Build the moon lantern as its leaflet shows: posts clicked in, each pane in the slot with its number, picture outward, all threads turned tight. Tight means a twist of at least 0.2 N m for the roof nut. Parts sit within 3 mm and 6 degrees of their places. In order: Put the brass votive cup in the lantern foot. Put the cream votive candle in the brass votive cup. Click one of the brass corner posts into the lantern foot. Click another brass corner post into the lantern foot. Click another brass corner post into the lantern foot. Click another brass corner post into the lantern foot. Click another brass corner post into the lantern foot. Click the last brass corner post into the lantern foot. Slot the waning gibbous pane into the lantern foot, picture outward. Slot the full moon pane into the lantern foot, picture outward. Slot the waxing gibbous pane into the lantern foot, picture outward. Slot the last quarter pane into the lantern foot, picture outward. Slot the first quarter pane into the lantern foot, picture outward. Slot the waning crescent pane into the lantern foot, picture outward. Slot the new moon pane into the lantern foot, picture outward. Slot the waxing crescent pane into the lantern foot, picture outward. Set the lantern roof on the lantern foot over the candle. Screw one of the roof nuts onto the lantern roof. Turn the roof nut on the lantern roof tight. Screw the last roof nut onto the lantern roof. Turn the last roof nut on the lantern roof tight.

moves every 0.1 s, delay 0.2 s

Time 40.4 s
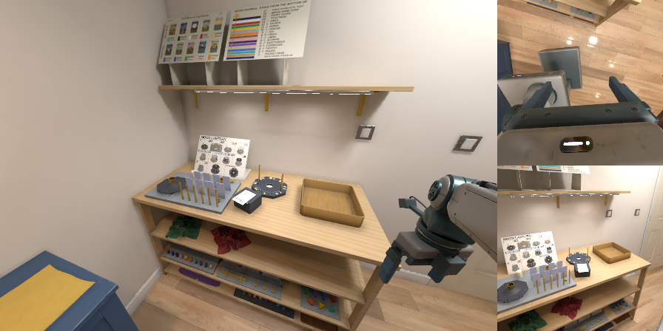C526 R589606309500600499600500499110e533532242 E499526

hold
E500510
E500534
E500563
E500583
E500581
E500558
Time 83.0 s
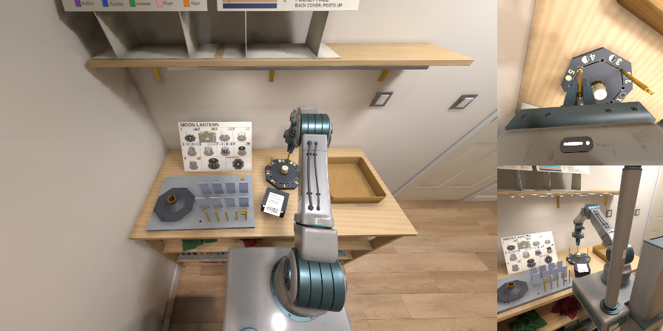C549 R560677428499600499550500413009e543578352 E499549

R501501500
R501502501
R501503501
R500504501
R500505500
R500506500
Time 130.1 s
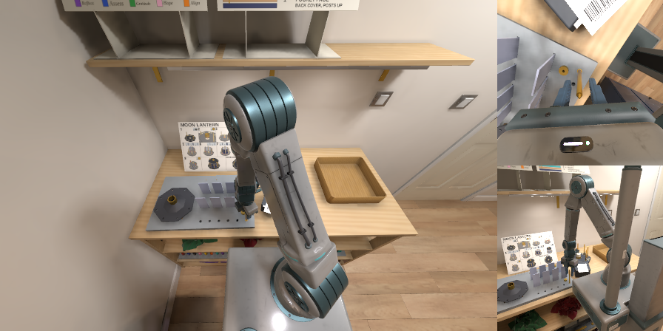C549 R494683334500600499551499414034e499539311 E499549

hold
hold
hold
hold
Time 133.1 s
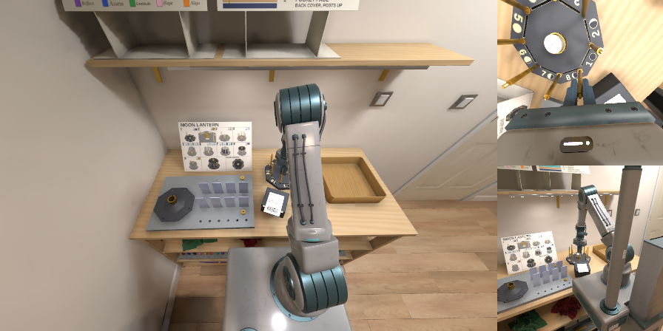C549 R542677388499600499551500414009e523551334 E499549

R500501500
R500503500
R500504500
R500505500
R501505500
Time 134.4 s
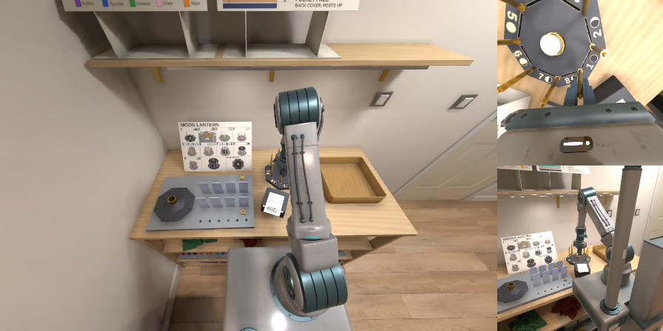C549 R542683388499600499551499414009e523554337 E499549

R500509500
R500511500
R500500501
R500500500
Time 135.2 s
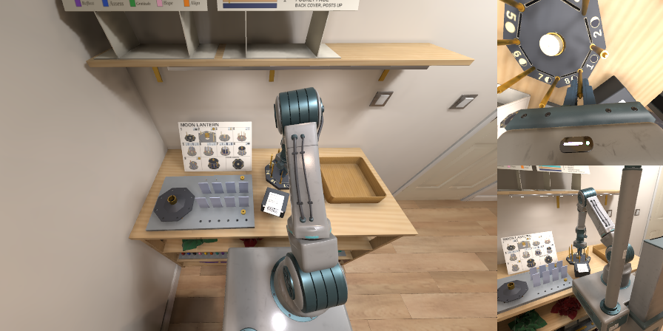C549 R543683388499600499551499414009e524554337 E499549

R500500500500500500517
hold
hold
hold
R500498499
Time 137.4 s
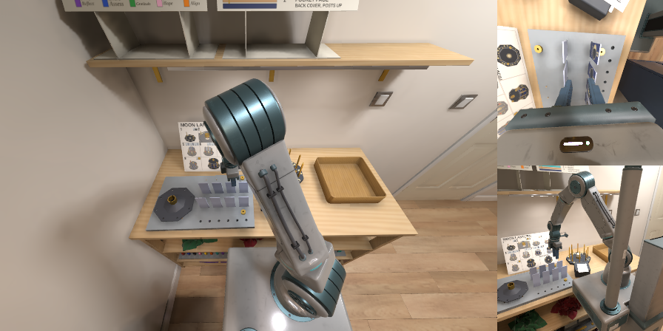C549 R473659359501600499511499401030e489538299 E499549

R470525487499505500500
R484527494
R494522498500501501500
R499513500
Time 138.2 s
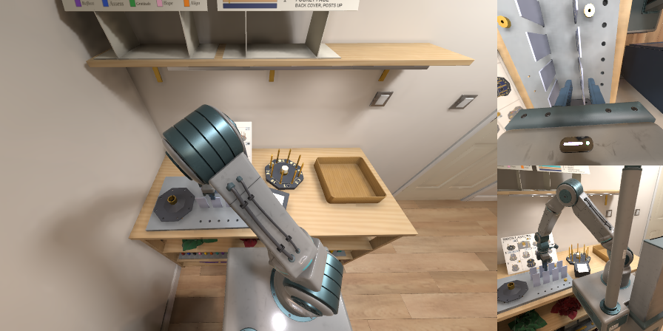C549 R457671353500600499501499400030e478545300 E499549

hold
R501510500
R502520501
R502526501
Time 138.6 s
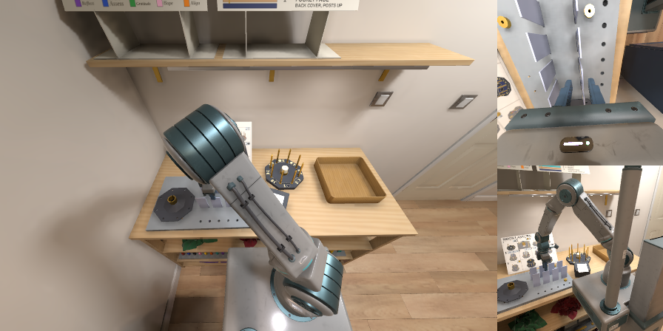C549 R457672353500600499501499400030e478546300 E499549

R501525501
R501521500
R500516500
R500509500
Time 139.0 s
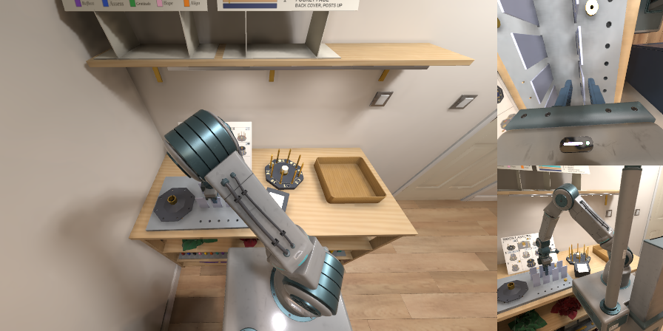C549 R458682353500600499501499400030e475551305 E499549

hold
hold
R500499500500500500470
hold
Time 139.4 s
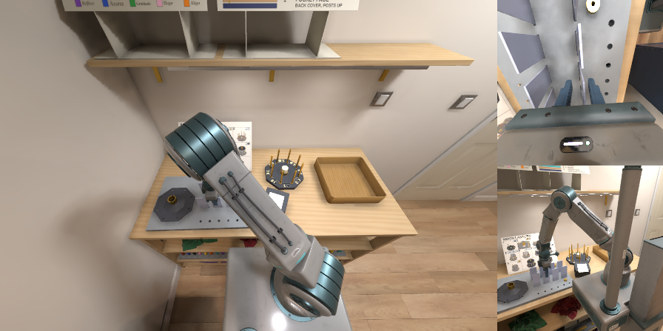C549 R457685353500600499501499400030e474553307 E499549

hold
hold
hold
hold
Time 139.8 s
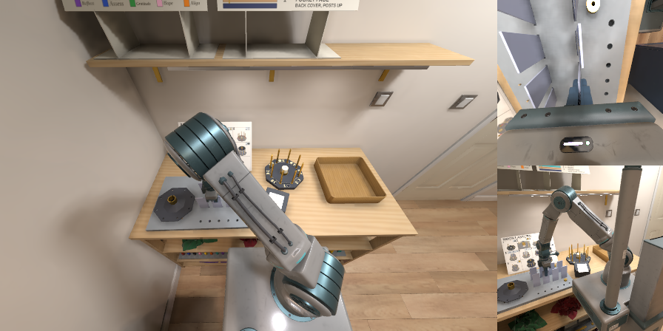C549 R457685353500600499501499400002e474552306 E499549

R500487500
R501472500
R504455502
R509445506500498500500
R518443515499495500500
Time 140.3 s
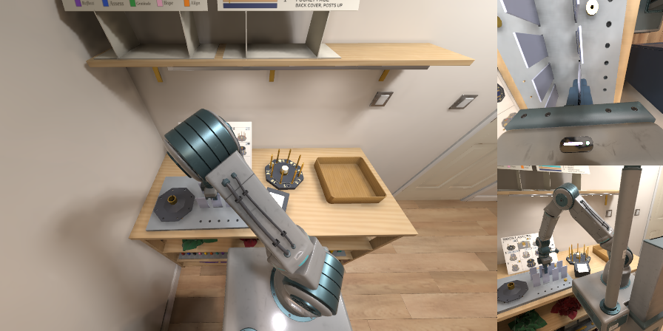C549 R458675353500600499501499400002e478547302 E499549

R528448524499493499500
R537458533500491499500
R542466539500488500500
R546475542500487500500
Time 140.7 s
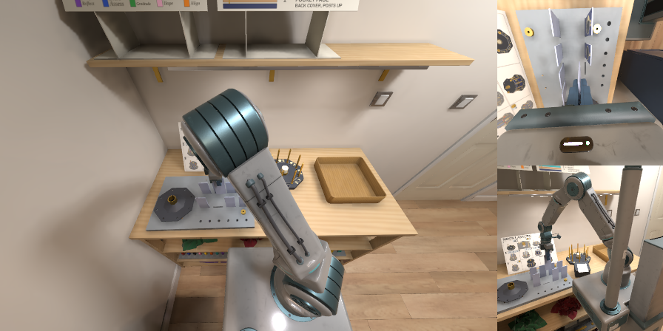C549 R468653362500600499510499401002e490538299 E499549

R548481543500487500500
R548486544500487500500
R548489544500486500500
R549490545501486500500
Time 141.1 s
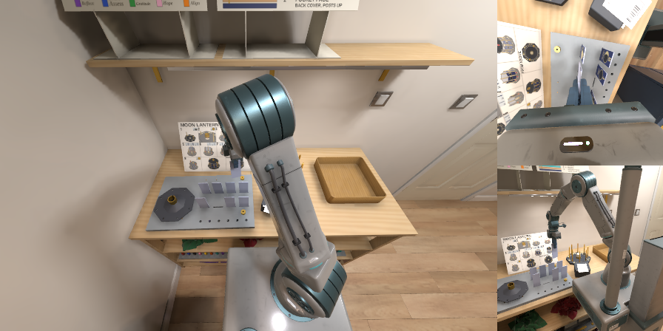C549 R487645379500600499529499404002e499537307 E499549

R549490545501486500500e515511528
R549490544500486500500
R549490544500486500500
R549491544500487500500
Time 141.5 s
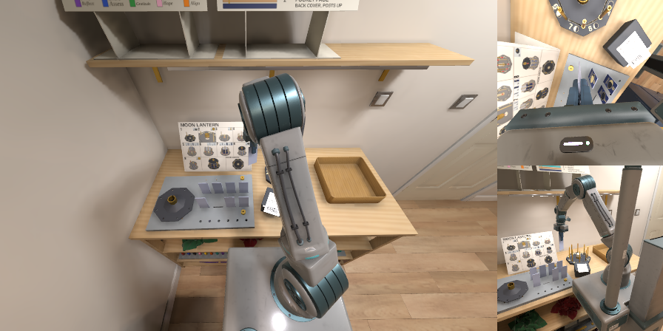C549 R508641397499600499547499412002e506542319 E499549

R548492543501487500500
R544498541501487500500
R539505536500488500500
R529515527500492500500
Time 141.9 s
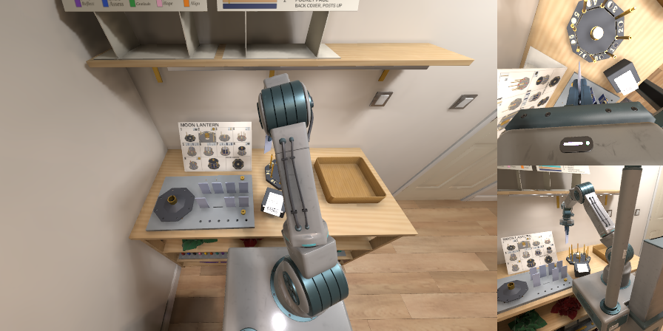C549 R528638414499600499563500422002e516550332 E499549

R519521518500495500500
R509521509501497499500
R504516503
R501509500
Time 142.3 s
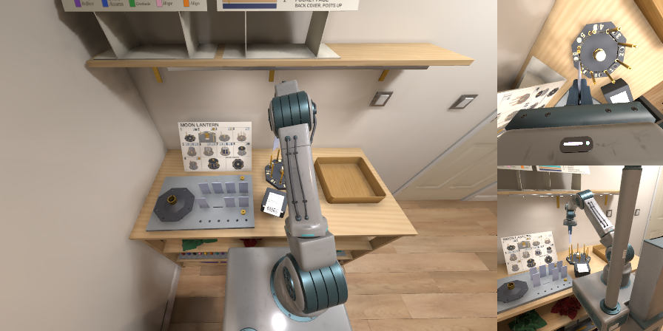C549 R537645422499600498570499428002e521559341 E499549

hold
hold
hold
R500507501
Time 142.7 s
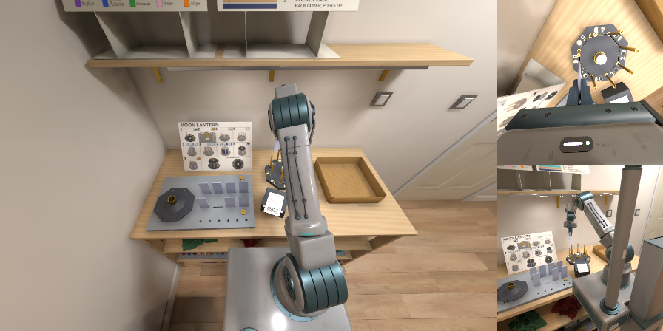C549 R537648423500600499570500429002e521560341 E499549

R501517502
R501532502
R500541501
R500545500
R500543500
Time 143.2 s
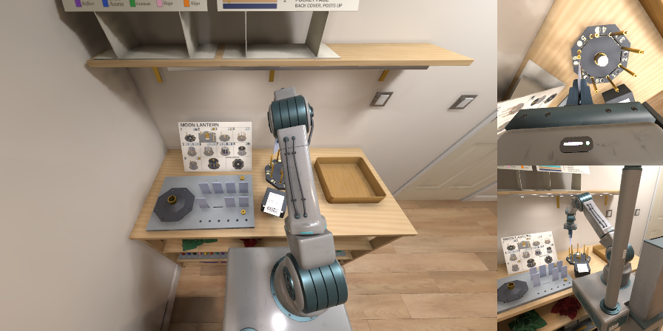C549 R538657423500600499570499428002e521564345 E499549

R500537500
R500530500
R500521500
R500515500
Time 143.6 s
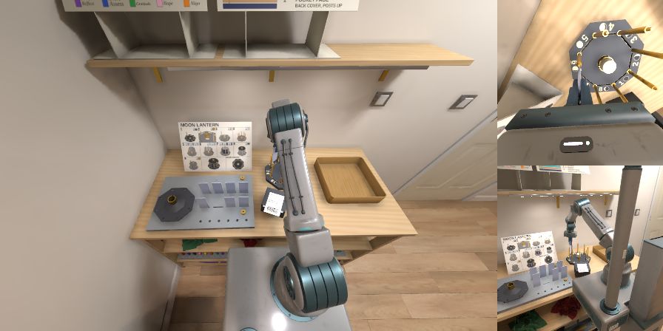C549 R537675423499600499570499428002e521571349 E499549

R500508500
hold
hold
hold
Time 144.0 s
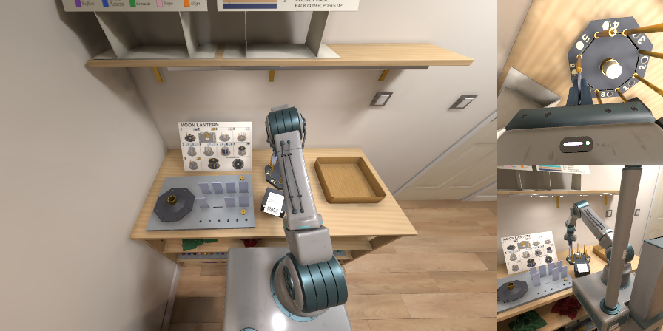C549 R537679423499600499570500428002e521574350 E499549

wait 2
R501500499
R501501499
R501503500
R500505500
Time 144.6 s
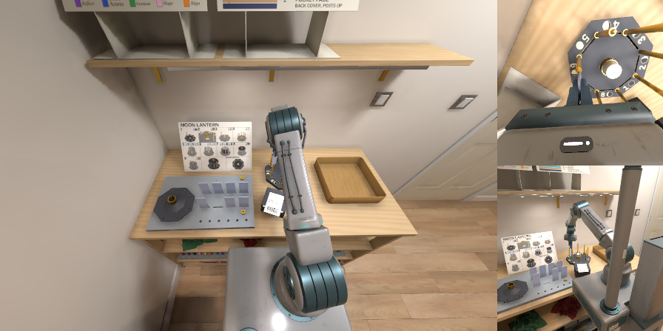C549 R537679423499600499570500428002e522573350 E499549

R500506500
R500506500
R501506500
R501505499
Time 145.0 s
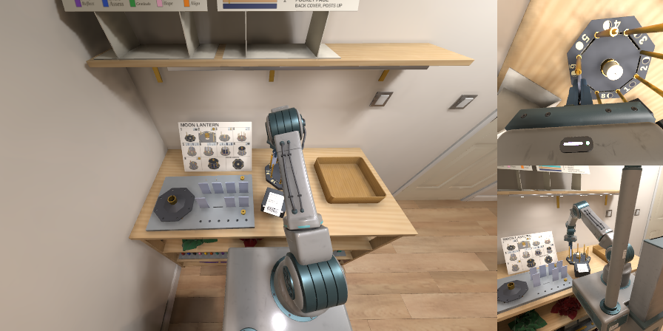C549 R538681423499600499570500428002e522575351 E499549

R501505499
R501505499
R501506499
R501505499
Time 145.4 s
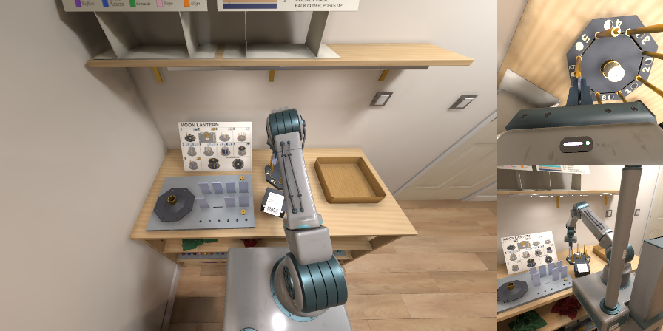C549 R538683423499600499570500428002e522576351 E499549

hold
hold
hold
R500500499499499500510
R500500499499499500508
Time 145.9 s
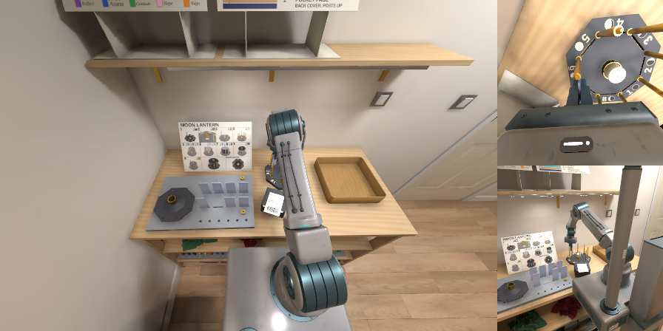C549 R538684423499600499570500428002e522576351 E499549

R500500500
hold
R500497500
R500493500
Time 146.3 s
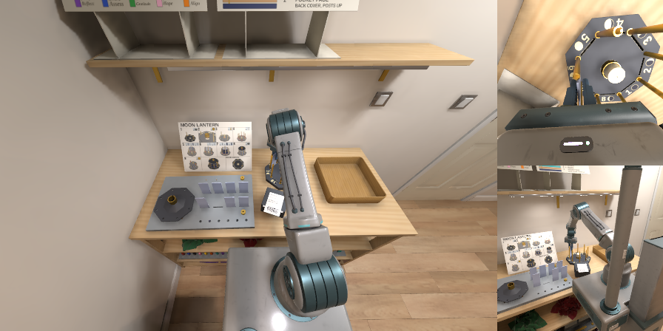C549 R538684422499600499570500429010e522576351 E499549

R500484500
R500474500
R497462498500501500514
R490450494500503500500
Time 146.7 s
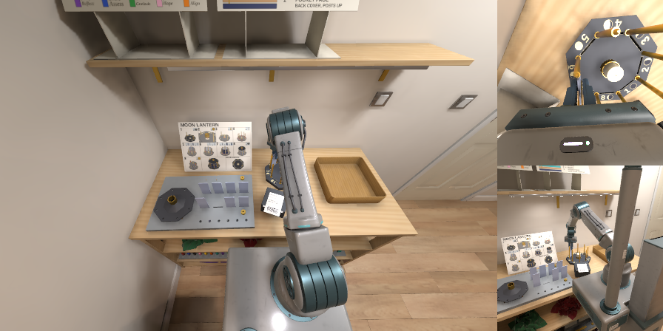C549 R538678422499600499570500429010e522573350 E499549

R476453487500506500500e481469477
R458468478500510500500
R444486471500512500506
R439495468500514499500
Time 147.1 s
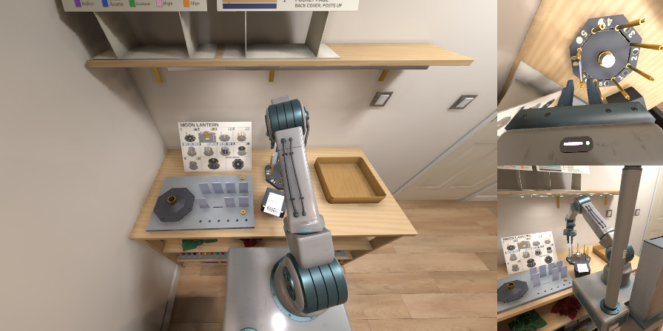C549 R531662419499600499566500425024e515561341 E499549

R439499467500514500500
R439500468500514500500
R438501468500514500500
R438501468500514500500
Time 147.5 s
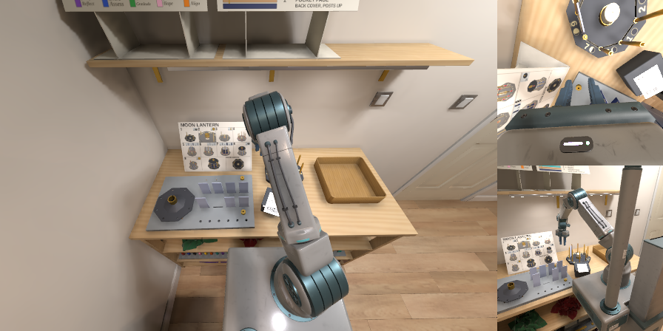C549 R506660407499600499550500414030e501554331 E499549

R438500468500514500500
R439500468499514500500
R439501467499514500500
R439501467500514500500
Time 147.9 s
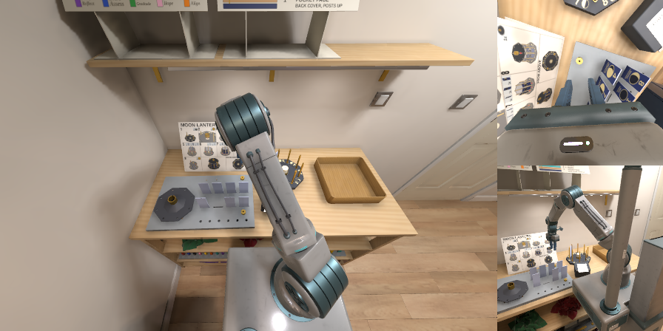C549 R477660393500600499529499404030e488552320 E499549

R439501468500514500500
R441503469500513500500
R449510473500511500500
R460518479500509501500
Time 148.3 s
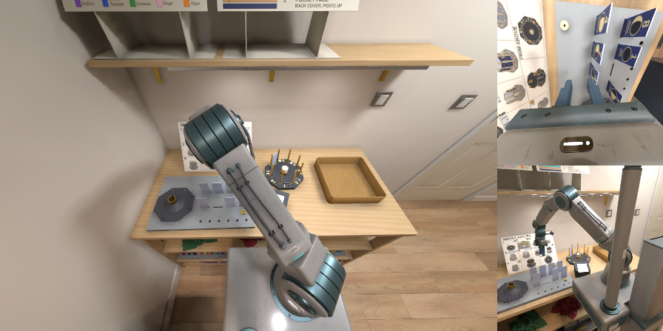C549 R453661380501600499510499401030e476554310 E499549

R474524486499506501500e480517495
R487524494e486515500
R496518498500501500500e493510503
R500509500e498504502
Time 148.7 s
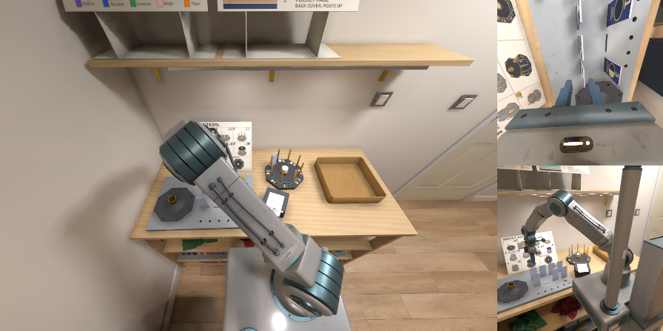C549 R441669374501600498501498400030e467560308 E499549

hold
hold
R500509501
R501519501
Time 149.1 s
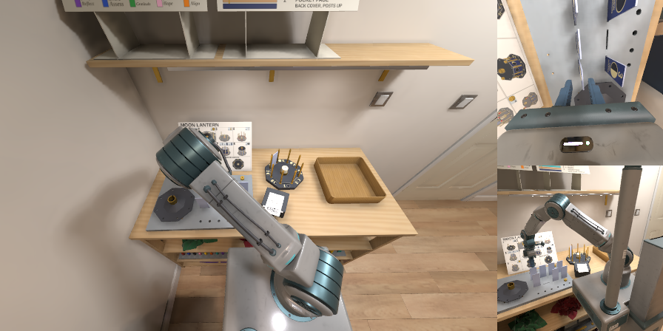C549 R440672374501600499500499400030e467561308 E499549

R501526501
R500525501
R500521500
R500516500
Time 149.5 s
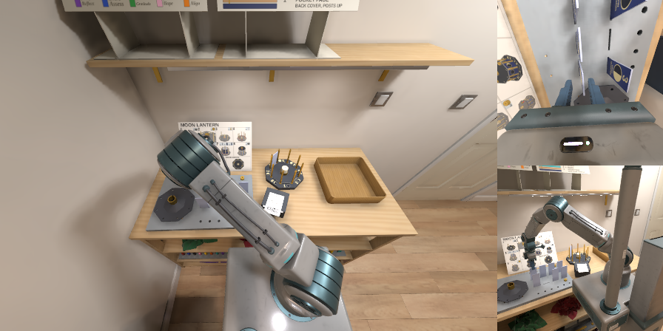C549 R441680374501600498500498400030e465566311 E499549

R500509500
hold
hold
R501499499500500500470
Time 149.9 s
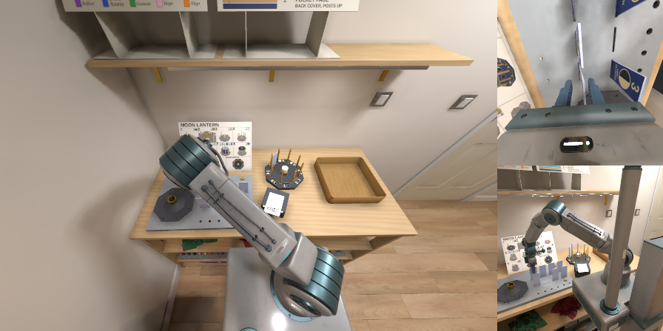C549 R440685374501600498500498400030e464568312 E499549

hold
R500500500
hold
hold
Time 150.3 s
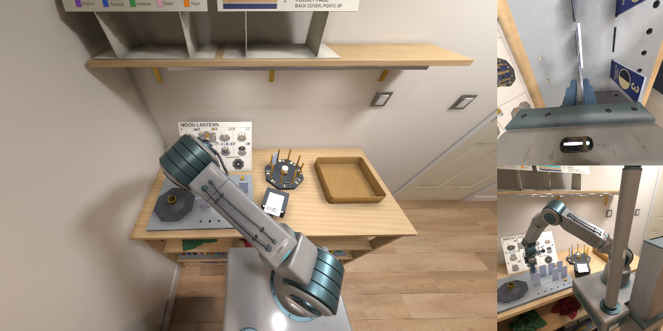C549 R441685374501600499500499400002e464568312 E499549

hold
R500487499
R501471499
R502452500
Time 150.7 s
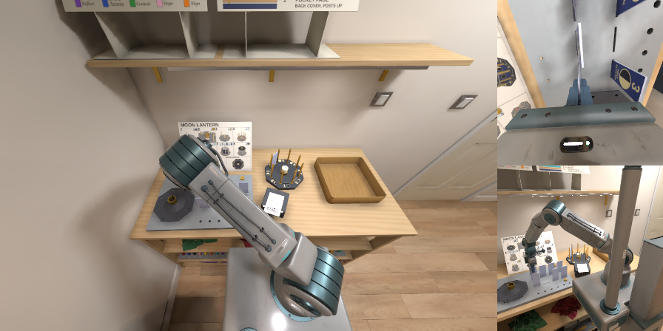C549 R441684374501600499500499400002e464567311 E499549

R507443502
R520443510500501500500
R535450517
R548462525
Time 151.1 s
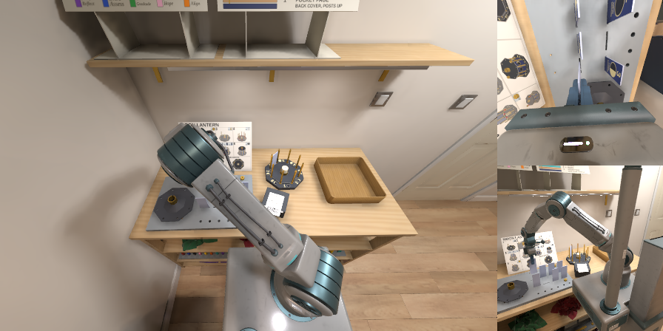C549 R444663376500600499500499400002e471556307 E499549

R555474528
R559484531
R560488531
R560490532
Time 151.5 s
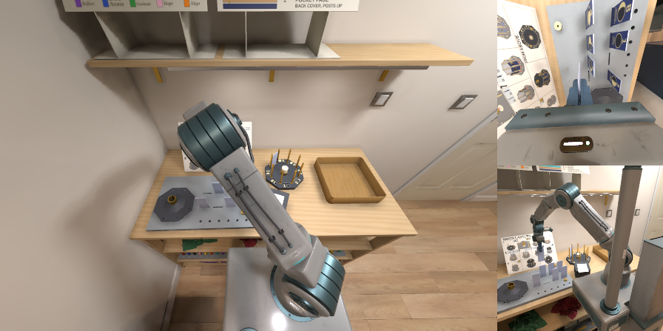C549 R465651386500600499500499400002e482549311 E499549

R560491531
R561491531
R561491531
R560491531e522508523
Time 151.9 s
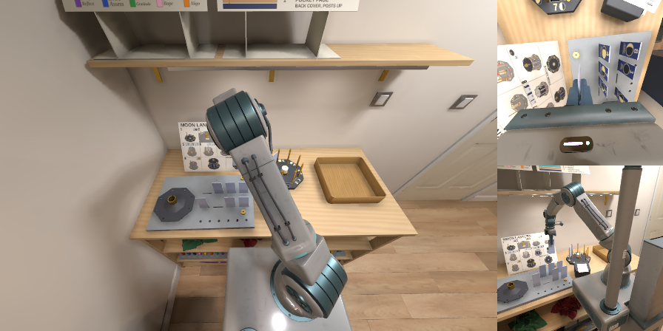C549 R490647398500600499500499400002e493549320 E499549

R560491531
R560492531
R560491531
R560491531
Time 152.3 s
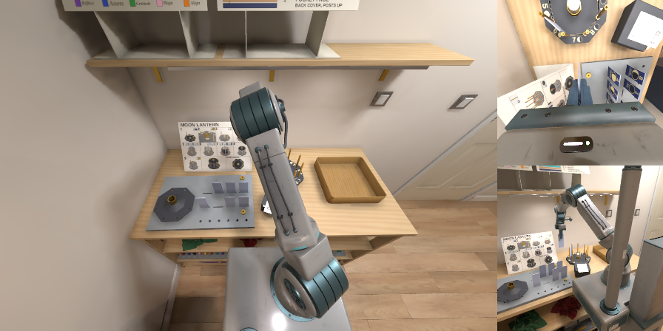C549 R518642412500600498500498400002e503552330 E499549

R559491530
R556495528500501499500
R550501525
R538510520
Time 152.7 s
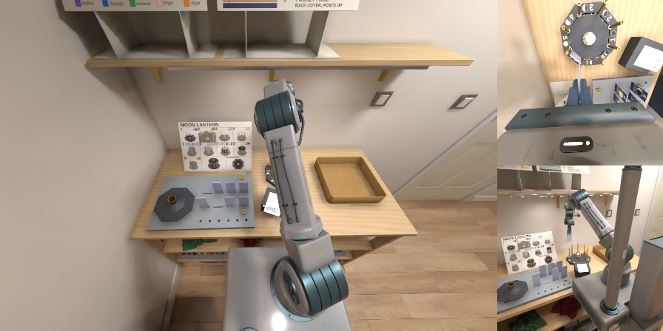C549 R542640424500600498498498400002e516560340 E499549

R526517514
R514519508501500500500
R506515504
R502508501
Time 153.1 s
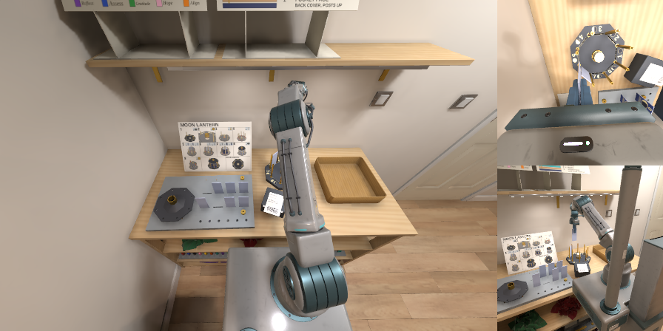C549 R552645428500600498498498400002e524568347 E499549

hold
hold
hold
R500510500
R500522500
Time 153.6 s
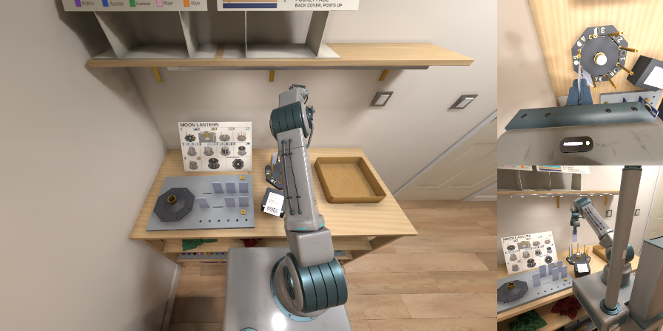C549 R552648429500600499498499400002e524569348 E499549

R500535500
R500542501
R500544500
R500541500
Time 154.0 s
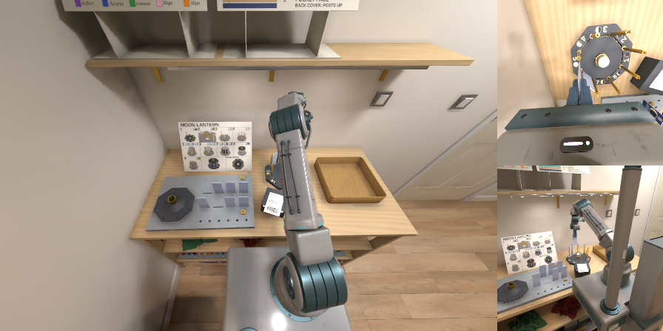C549 R552660429500600499498499400002e524573350 E499549

R500534500
R500528500e497515507
R500521500
R499514500
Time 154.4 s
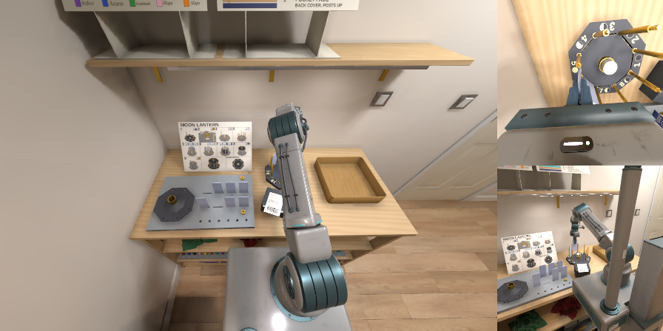C549 R552676428500600499498499400002e524580353 E499549

R500507500
hold
hold
hold
